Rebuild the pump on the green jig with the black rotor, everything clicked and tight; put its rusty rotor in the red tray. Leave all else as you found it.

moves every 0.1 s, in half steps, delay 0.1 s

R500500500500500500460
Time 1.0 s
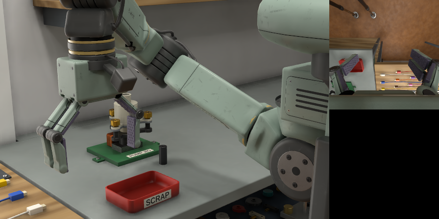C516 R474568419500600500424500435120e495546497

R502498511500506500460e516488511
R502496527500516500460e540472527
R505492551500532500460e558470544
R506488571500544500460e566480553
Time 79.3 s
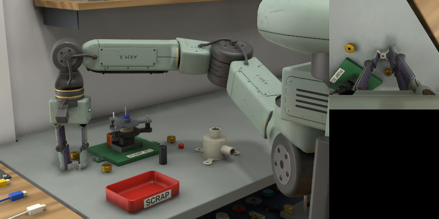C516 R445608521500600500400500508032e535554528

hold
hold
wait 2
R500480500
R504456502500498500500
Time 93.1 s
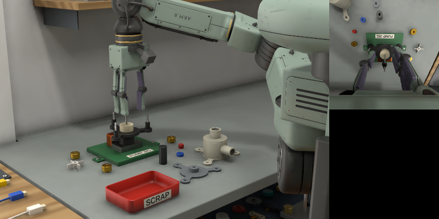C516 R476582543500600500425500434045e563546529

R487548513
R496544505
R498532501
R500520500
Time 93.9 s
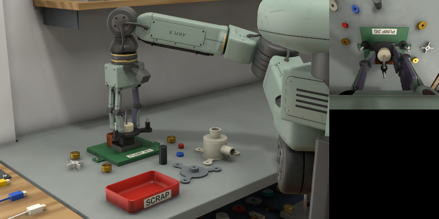C516 R474593546500600500425500434045e561552531

R500500500
R500500500500500500478
hold
hold
hold
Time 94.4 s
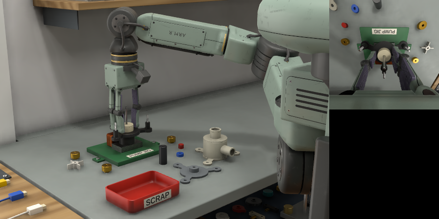C516 R474594546500600500425500434034e561552532

hold
hold
hold
hold
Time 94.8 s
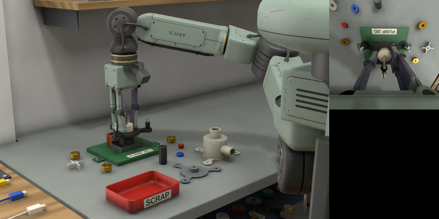C516 R474594546500600500425500434031e561552532

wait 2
R500482500
R500460500
R500442500
R500436500
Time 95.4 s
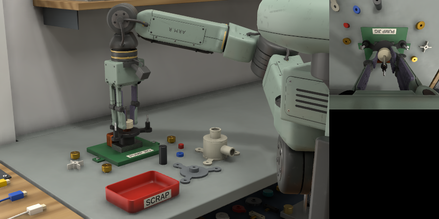C516 R474590546500600500425500434031e560550531

R500434500
R501432497
R502438492
R506450482
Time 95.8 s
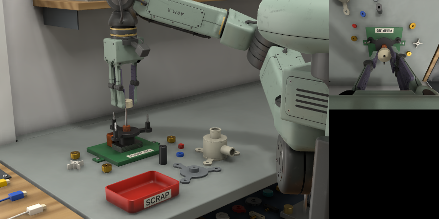C516 R474577546500600500425500434031e558544528

R513486464
R519524444
R524556431
R526570428e546520507
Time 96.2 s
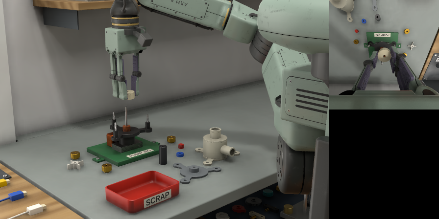C516 R476573538500600501425500434031e561542527

R525580426e542522507
R525582426e536526508
R523582434e530528510
R520584441e522530510
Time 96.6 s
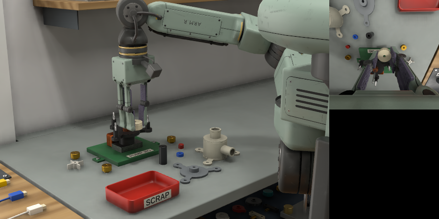C516 R481588524500600501425501434031e569546529

R512574462e512528509
R506560480
R501540494
R502528499
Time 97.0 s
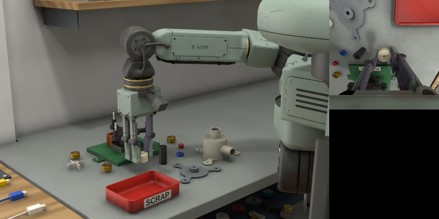C516 R484603515500600500425500434031e572552531

R500518500
R501512502
R500508500
R500506500500500500514
